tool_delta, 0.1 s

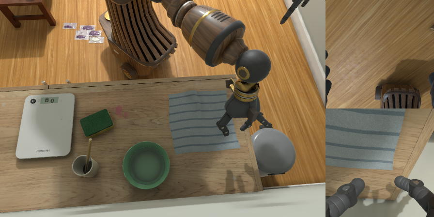R 235 640 192, 9 93 -36, 96 2 29, 39, tips 0 -29 145, 23 99 132, 0 27 147, -23 99 132. L 581 714 758, 0 100 0, -65 0 -76, 126, tips 0 76 145, 23 -74 147, 0 -74 147, -23 -74 147. Camera 713, 2 93 38, 100 -2 0

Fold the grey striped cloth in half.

R503499507500500500501t500500500i500503497m500500500r500503497 L500500509
